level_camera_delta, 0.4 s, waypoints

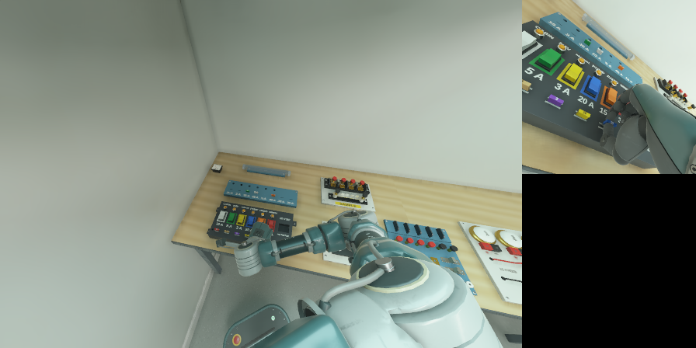R -12 708 274, 5 99 13, 29 -13 95, 0, tips 18 38 106, 19 53 108, 7 45 63, -10 42 56, -22 42 51. Base. Camera 750, 0 75 66, 100 0 0

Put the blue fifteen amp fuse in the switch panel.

R501511500500500500501t503523483i505479482m500500500r500499500l500500500 B500500500
